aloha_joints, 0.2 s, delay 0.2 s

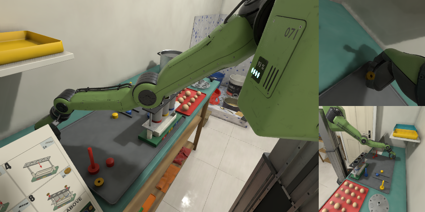R joints 45 3 36 -43 4, 710 -198 31, 0 0 -100, 100 -10 0, 22, tips 15 28 124, 24 64 125, 6 65 125, -10 41 57. Torso joints 800. Base. Camera 295 266 545, 0 -84 -55, -100 -5 7
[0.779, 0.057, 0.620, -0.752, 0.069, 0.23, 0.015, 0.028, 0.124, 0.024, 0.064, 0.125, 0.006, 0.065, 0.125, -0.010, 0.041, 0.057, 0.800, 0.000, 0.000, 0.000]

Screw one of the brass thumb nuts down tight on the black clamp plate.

[0.617, 0.069, 1.144, -1.115, 0.088, 0.07, 0.016, 0.043, 0.119, 0.023, 0.056, 0.123, 0.006, 0.057, 0.122, -0.010, 0.042, 0.056, 0.800, 0.000, 0.000, -0.001]
